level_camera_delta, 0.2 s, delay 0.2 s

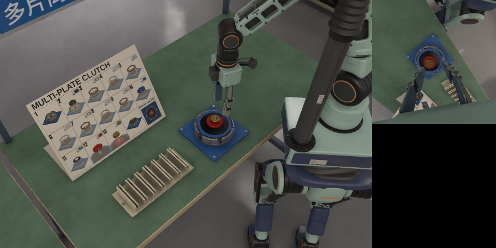R 122 944 858, 0 100 0, 36 0 -93, 56. Base. Camera 1130, 0 78 63, 100 0 0

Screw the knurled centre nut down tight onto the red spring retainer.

done
